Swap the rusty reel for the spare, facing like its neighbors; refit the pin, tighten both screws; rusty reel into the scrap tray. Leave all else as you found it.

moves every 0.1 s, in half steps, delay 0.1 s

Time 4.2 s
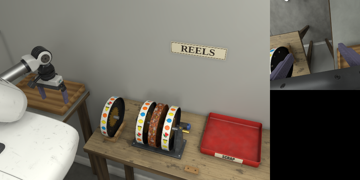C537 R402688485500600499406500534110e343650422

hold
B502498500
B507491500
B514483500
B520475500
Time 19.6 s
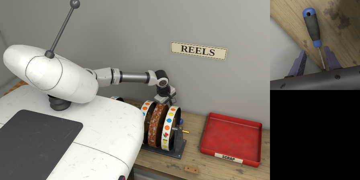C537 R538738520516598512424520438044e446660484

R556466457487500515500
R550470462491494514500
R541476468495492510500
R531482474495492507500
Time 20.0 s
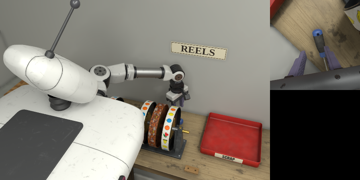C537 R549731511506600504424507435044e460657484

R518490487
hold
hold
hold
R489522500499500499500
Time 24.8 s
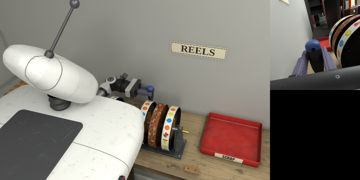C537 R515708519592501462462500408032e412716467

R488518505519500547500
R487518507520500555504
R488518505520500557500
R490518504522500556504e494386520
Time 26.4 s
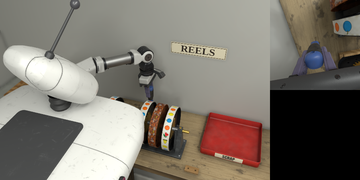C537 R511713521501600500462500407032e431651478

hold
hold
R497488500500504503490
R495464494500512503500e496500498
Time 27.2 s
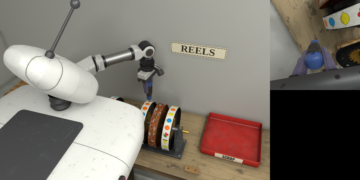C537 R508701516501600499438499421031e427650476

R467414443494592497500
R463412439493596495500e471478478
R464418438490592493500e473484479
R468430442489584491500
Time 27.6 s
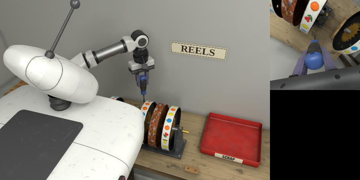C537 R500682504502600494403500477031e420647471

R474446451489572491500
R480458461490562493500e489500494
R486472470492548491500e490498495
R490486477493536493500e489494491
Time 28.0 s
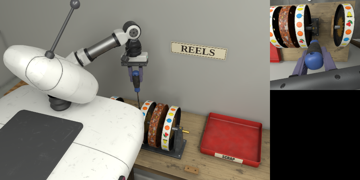C537 R495671494503599485404507528031e417648470

R495508488496522496500e489490488
R499524496e490496493
R501518499e496500498
hold
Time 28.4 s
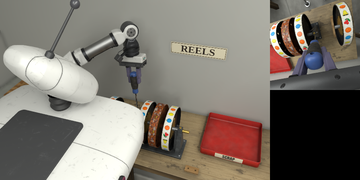C537 R494673492504598482409511540031e415647468

hold
hold
R500508489
R502516479
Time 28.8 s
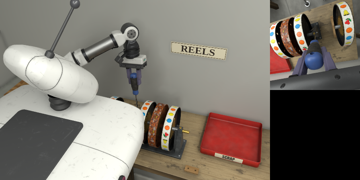C537 R494674491504598483409511540031e415647468

R501516483
R500512494
R500508500
hold
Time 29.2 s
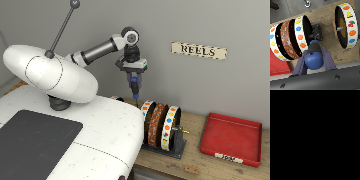C537 R495677489504598483409511540031e414648468

hold
R501504501
R501504504
R503502506
R503502506
R503502506
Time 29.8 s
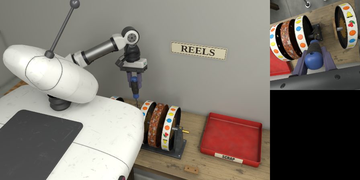C537 R495677489503598481409511540031e414649469

R503502506
R504502507
R504502507
R503500506
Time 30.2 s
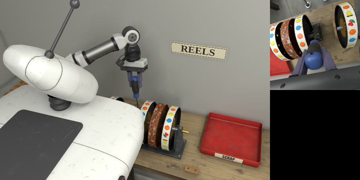C537 R495677490503598481409511540031e415649469

R503500506
R503500503504496499500
R502502496507492502500
R502502485513488502500
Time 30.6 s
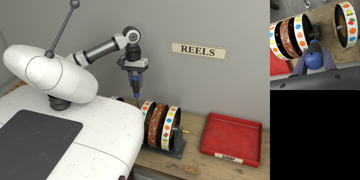C537 R496677490503598483408509538031e415648469

R503500473518484505500
R503500468520474506500
R501502469517466506500
R501502480508474503500
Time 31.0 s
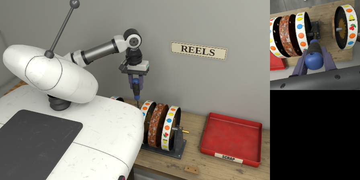C537 R496676485501600496403502525031e412642463

hold
hold
hold
R497504497500460500500e499496496
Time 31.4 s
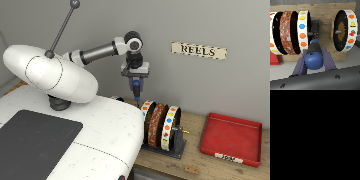C537 R496676484501600499402501519031e412641463

R496504498501422501500e495492491
R496504498500398500500e496494493
R496504498500386500500e496502498
R494502497500382500500e497500497
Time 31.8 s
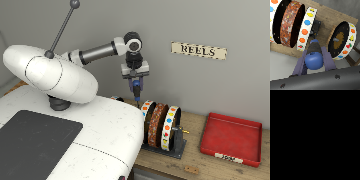C537 R496676483500600501408501462031e411639461

R494502497500382500500e499500499
R496502496497382500500e499498499
R499502496497382500500e500500500
R499502496499382501500e501504504
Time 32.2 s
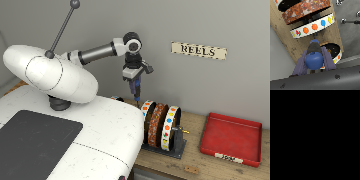C537 R495676483500600501470501405031e410639461

R500502494497384500500e500500500
R500502494499384499500e499498499
R503502494499382499500e501500501
R504502496497382500500e501504504
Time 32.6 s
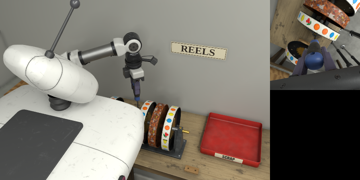C537 R495676482500600501553501415031e410639461

R503502497497382500500e503506506
R503502497499384499500e501498499
R504502499499386499500e501496499
R504502499499404499500e503506506
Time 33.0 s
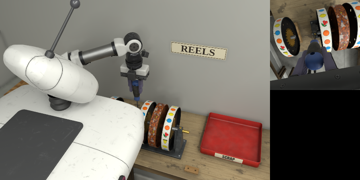C537 R496676481500600500599500486031e411639461

R506498500499428499500e504508507
R503478500499462499500
R500452500500498500500
R494428497507546499500
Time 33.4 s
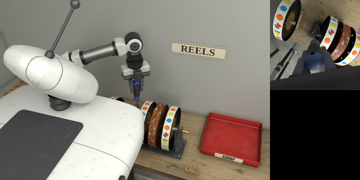C537 R496672481500600499596500527031e412638461

R489418497511586498500e507502507
R492422497511602500500
R500432494513602502500
R516448491513598505500e532508525
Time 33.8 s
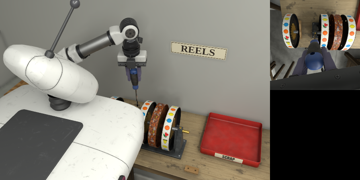C537 R495657480502600506595500468031e415639464

R529462487511596506500e535496517
R547478481511598506500e542492519
R562488476510600505500e554496526
R579496471510606507500e571500533
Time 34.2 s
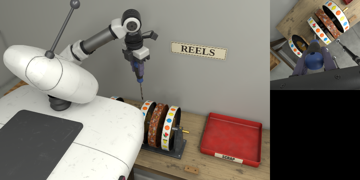C537 R502649477506599512549507413031e425639469

R592500467511612509500e585502533
R601500462512614510500e599500531
R604500459511612512500e605500526
R601506462512612513500e603500517
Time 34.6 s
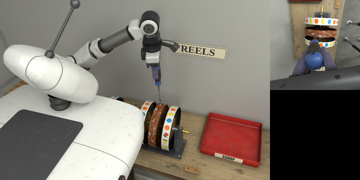C537 R522649470509599513469515406031e445639475

R592514464511610515500e593502509
R572524469511604517500e579506506
R553532475509596519500e561510504
R536544480509592522500e545514505
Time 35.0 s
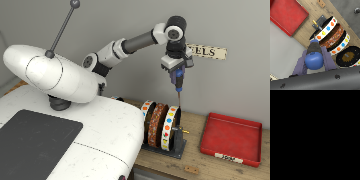C537 R540653462507599514410512458031e463640477

R525556485506592524500e534518507
R516564488505590526500e521514505
R510566491503582524500e513506502
R505558493502554517500e506508503
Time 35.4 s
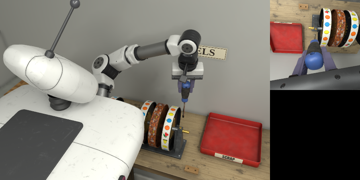C537 R545666459499599516403495524031e468642478

R500544497501522507500
R499524501
hold
hold
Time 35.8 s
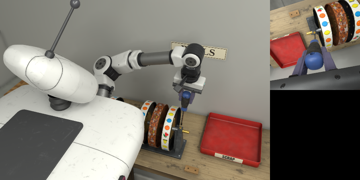C537 R546674459497598517409490540031e468644479

hold
R497506500
R496512501
R496514501499500501500
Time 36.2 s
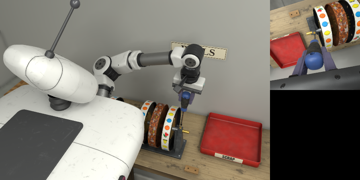C537 R545675459497599517409490540031e467645479

R497510500
R500506500
hold
hold
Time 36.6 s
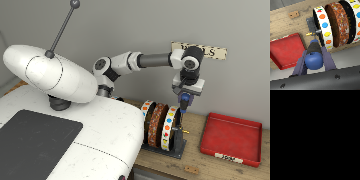C537 R545676459496599516409490540031e467646479

R499502499
R500504497
R499504496
R499504496
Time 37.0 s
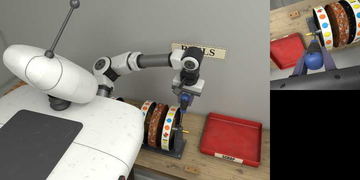C537 R545676459496598517409490540031e467646479

R497502494
R497502494
R497502494
R496502493
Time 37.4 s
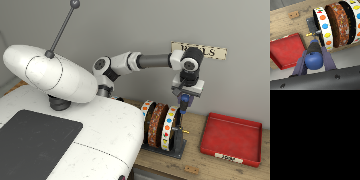C537 R544676458497598518409490540031e467645479

R496502493
R497500494
R499502499496496501500
R498502504493494498500
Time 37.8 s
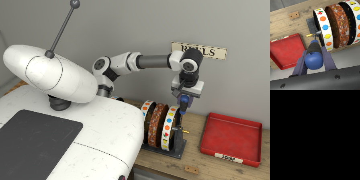C537 R544677457497598517408490539031e467645479

R496502517486490497500e477500502
R496502528482484495500e466492499
R496500534480472494500e466498501
R497502532483466494500e473506503
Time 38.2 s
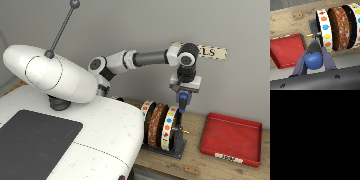C537 R543676462499600505404498528031e461645480

R498504521492474497500
R498504510499488499500
hold
hold
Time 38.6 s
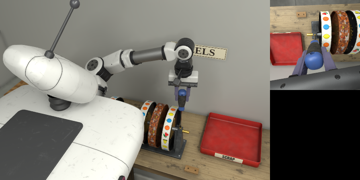C537 R543676464500600499402501519031e459646480

R500504503500460500500
R500504503497422500500
R499504501497398500500
R497504500497386500500e482478489
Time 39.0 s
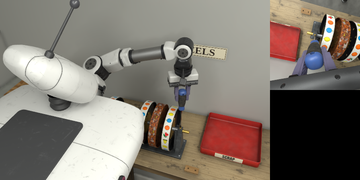C537 R542676465501600498404500472031e456642478

R497504497499382499500e489496497
R497502497500382500500e493498498
R499502496500382500500e496498498
R499502496500382500500e496496498
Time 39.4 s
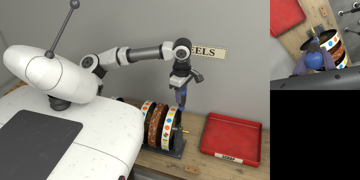C537 R542676464502600499460500408031e455640477

R499502496500384500500e499496499
R500502497500384500500e503504503
R502502496500382500500e507504502
R502502496500382500500e506496497
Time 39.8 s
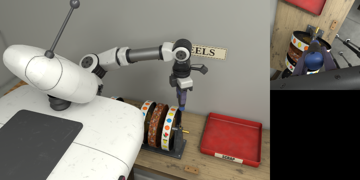C537 R542676463502600501544500410031e455640477

R503502497500382500500e508500500
R503502497500384500500e509494498
R504502499499384501500e510492496
R504502499499386501500e513502502
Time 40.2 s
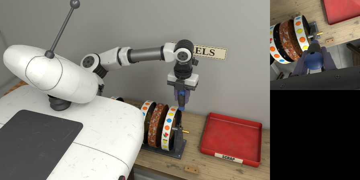C537 R543676463501600502597500476031e456639477

R503502500500404500500e511500500
R503502500500428500500
R500502500500460500500
R500502500501486501500
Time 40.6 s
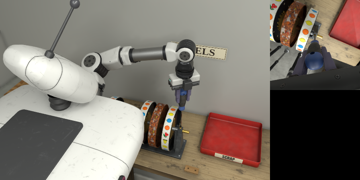C537 R543676463500600503596500530031e457638476

hold
R500502500499500501500
hold
R500500500499500501504
R500486500
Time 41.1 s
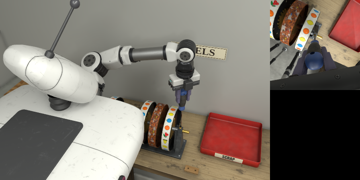C537 R543676463499600502595500531031e457637476

R501470501
R507474510501498501500
R513492520501492501500e521514508
R521512535503488503500e530534518
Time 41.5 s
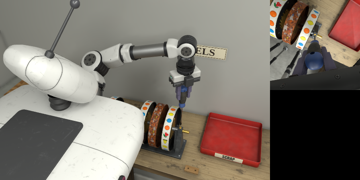C537 R545672465498600502594501534031e460637475

R531526548503482503500e535528514
R539534560506478503500e538516506
R545538567506474503500
R544538568506472503500
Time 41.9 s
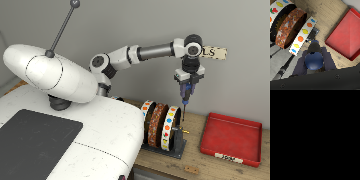C537 R551678475495600504589502546032e468642477

R538536562506470503500
R529528549507468502500
R518522538507466502500
R499522528506466503500
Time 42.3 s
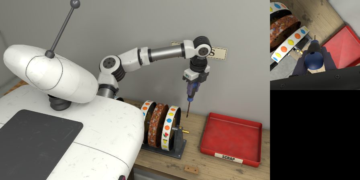C537 R558685487491599506576502565032e476643477

R479528527503468506500
R463536531502470509500
R455544536502468511500
R447552540504466513500
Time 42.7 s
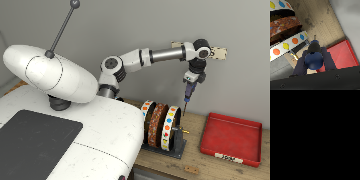C537 R553692494485599506558504581032e473645478

R444556543505468514500
R447552540504472513500e484508506
R456546532502476511500
R468540524502480509500
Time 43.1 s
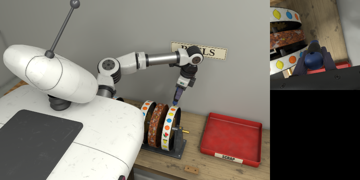C537 R542704502474596504538506592032e470647480

R478540517503488506500
R490542509503494503500
R500542503
R521534494496500493500
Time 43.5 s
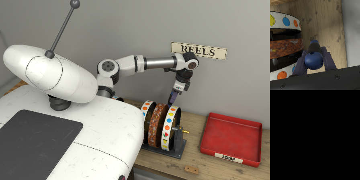C537 R538713505470595503529506595032e469651481

R541526489492500486500
R554530485491498484500
R562538484489498488500
R562546481491500490500
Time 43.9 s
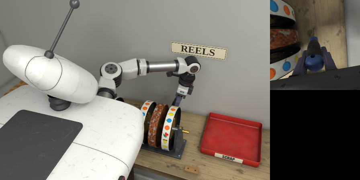C537 R549719503478598498529508595032e475656482

R556550481491500490500
R550554481491498490500
R546558482488498490500
R543558482491498490500
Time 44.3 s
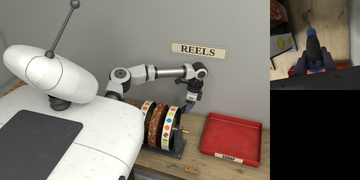C537 R559729499483598492529512595032e482665482

R539560483492498491500
R530564483492498491500
R525566483492498488500
R516556485493498490500
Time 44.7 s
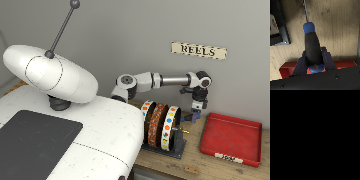C537 R566742496489598486529517594032e486674483

R509544489495500494500
R505532493496500496500
R502522496497500497510
hold
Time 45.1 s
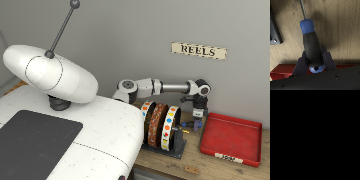C537 R568751493493598482529519594032e486679483

R500502500500500497500
hold
hold
hold
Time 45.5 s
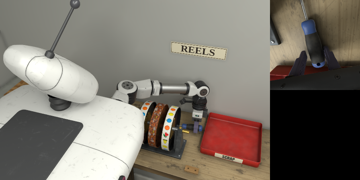C537 R568751493494598482529519594042e485679483

hold
hold
hold
R501478504
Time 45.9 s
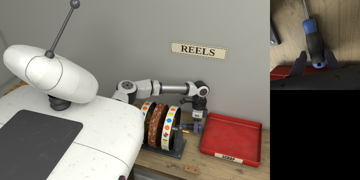C537 R568751493495598482529519594042e485679483

R502458509500506500500
R502452509501536499500
R500460506501570499500
R497472500500594500500
